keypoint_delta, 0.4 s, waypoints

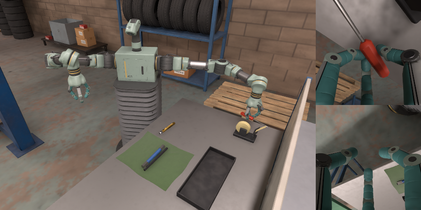R -447 586 999, 0 100 0, 99 0 -14, 43, tips 0 -30 147, 26 15 146, -26 15 147. L 587 784 1070, 0 100 0, -82 -1 -58, 16, tips 0 23 147, 8 -10 143, -8 -10 143. Base. Camera 854, -1 54 84, 100 1 0

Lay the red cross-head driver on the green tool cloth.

R500500500496500501505500500t500500500i500501500m500501500 L402420520507500510485500490t500482492i496514495m505514494 B500500499
